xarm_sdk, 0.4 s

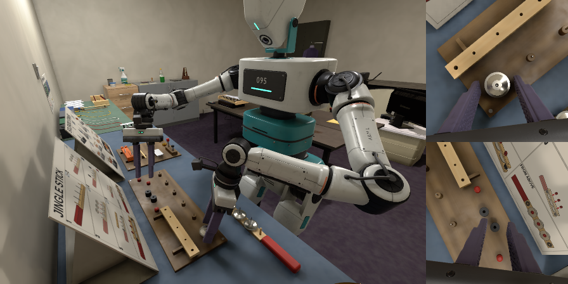R 575 -126 882, 19 27 -94, 82 -57 0, 35. L 487 154 811, 26 -15 -95, -51 -86 0, 59. Base. Camera 716 539 1283, -50 -76 -40, -83 56 -1
right.set_servo_cartesian([574.9, -125.6, 882.3, 179.8, -19.5, 55.1])
right.set_gripper_position(230)
left.set_servo_cartesian([486.6, 154.5, 810.9, 180.0, -17.4, -30.6])
left.set_gripper_position(391)
base.move(0.0, 0.0, 0.0)

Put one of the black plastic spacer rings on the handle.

right.set_servo_cartesian([575.0, -125.6, 882.4, 179.8, -19.5, 55.1])
left.set_servo_cartesian([486.7, 154.5, 811.1, 180.0, -17.4, -30.6])
left.set_gripper_position(225)
